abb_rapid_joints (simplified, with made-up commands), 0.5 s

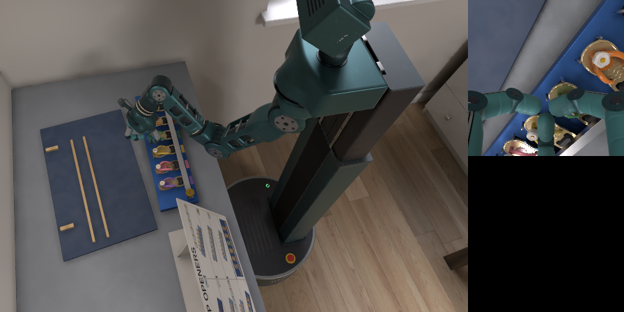R joints 35 26 111 27 -105 151, 466 -210 61, 0 -1 -100, -99 -16 0, 10, tips 0 -14 136, 11 6 135, -11 6 135. Torso joints 578. Base. Camera 418 488 1135, -19 -46 -87, -97 24 9
MoveAbsJ [34.8,26.2,111.5,27.4,-104.6,150.6], v10, fine, tool0;
g_MoveTo 10.1;
Set_thumb [0.0,-14.5,135.9];
Set_index [11.1,6.4,134.5];
Set_middle [-11.0,6.4,134.8];
Set_torso [578.5];
Set_base [0.0,0.0,0.0];

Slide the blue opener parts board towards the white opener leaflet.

MoveAbsJ [25.4,36.9,91.6,36.1,-102.4,133.6], v300, fine, tool0;
g_MoveTo 25.5;
Set_thumb [0.0,-20.9,137.3];
Set_index [18.4,10.7,136.2];
Set_middle [-18.2,10.6,136.4];
Set_base [-0.1,0.0,0.0];
